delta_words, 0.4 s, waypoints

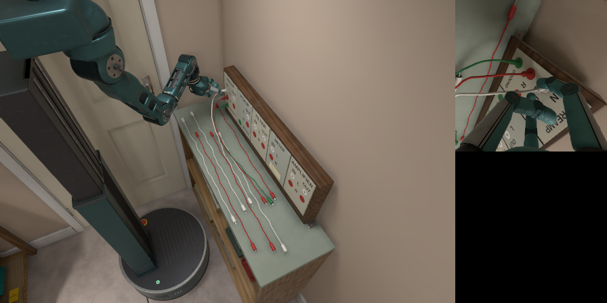R -64 839 1072, 69 65 32, 59 -76 27, 29, tips 0 30 106, 17 10 153, -17 10 153. Base. Camera 1864, -2 77 64, 100 2 0

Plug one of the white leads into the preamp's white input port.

R right 0 tipaway 0 close 14t500500499i489494498m511493498 B500500500
